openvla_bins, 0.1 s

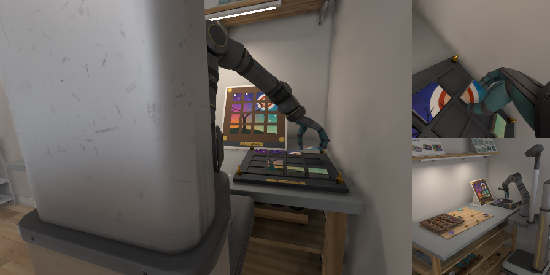R 360 33 706, 5 97 22, 95 2 -30, 43, tips 13 12 104, 18 67 105, 4 68 105. Base. Camera 273, -6 -97 -22

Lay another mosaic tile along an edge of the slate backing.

129 129 128 128 128 128 90 128 128 128 128 128 128 128 128 128 128 128 128
